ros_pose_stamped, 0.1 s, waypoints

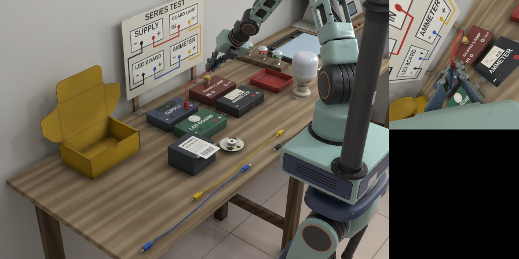R 637 -213 189, 62 -6 -78, -54 -76 -37, 11. Base. Camera -503 1221 1090, 55 -64 -54, -76 -65 0
pose: {position: {x: 0.6369, y: -0.2134, z: 0.1888}, orientation: {x: -0.882, y: 0.337, z: -0.317, w: 0.087}}
gripper: {position: 0.0107}
base: {forward: 0.0000, left: 0.0000, turn_left: 0.000}

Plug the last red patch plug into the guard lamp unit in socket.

pose: {position: {x: 0.6594, y: -0.2624, z: 0.1153}, orientation: {x: -0.908, y: 0.249, z: -0.329, w: -0.074}}
gripper: {position: 0.0000}
base: {forward: 0.0000, left: -0.0002, turn_left: 0.000}
